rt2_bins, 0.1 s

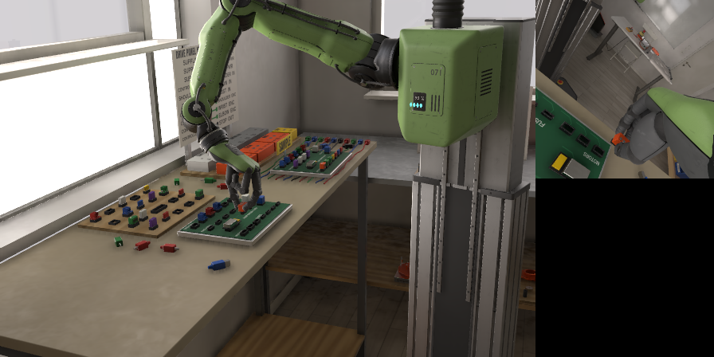R 414 -283 90, 16 10 -98, -32 95 4, 8, tips 15 35 124, 24 59 125, 6 57 126, -10 43 56. Base. Camera 1311 617 545, -70 -65 -30, -67 74 -4

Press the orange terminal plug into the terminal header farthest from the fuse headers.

0 128 128 121 128 128 128 255 128 128 128 128 128 128 128 128 128 128 128 128 128 128 128
